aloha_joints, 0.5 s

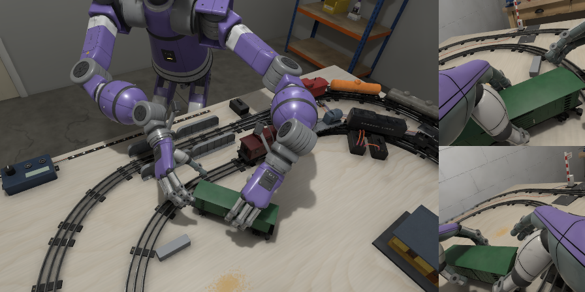R joints 96 -5 -72 66 -158 38 -76, 630 272 87, 11 82 -56, 99 -8 9, 82, tips 15 -2 124, 21 95 125, 4 96 125, -12 96 122. L joints 96 57 -56 58 103 -58 -16, 646 381 55, 1 -35 -94, -98 19 -9, 69, tips 15 -5 124, 21 -89 125, 4 -89 125, -13 -90 122. Torso joints 366. Camera 1046 377 642, -71 -10 -70, -20 98 7
[1.683, 0.990, -0.984, 1.013, 1.789, -1.009, -0.285, 0.72, 0.015, -0.005, 0.124, 0.021, -0.089, 0.125, 0.004, -0.089, 0.125, -0.013, -0.090, 0.122, 1.669, -0.088, -1.250, 1.150, -2.760, 0.657, -1.329, 0.86, 0.015, -0.002, 0.124, 0.021, 0.095, 0.125, 0.004, 0.096, 0.125, -0.012, 0.096, 0.122, 0.366]

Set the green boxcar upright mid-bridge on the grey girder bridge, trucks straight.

[1.684, 0.993, -0.984, 1.016, 1.788, -1.009, -0.284, 0.72, 0.016, -0.005, 0.124, 0.021, -0.089, 0.125, 0.004, -0.089, 0.125, -0.013, -0.089, 0.122, 1.694, -0.136, -1.309, 1.072, -2.793, 0.626, -1.244, 0.73, 0.015, 0.006, 0.124, 0.021, 0.089, 0.125, 0.004, 0.091, 0.125, -0.012, 0.090, 0.122, 0.366]
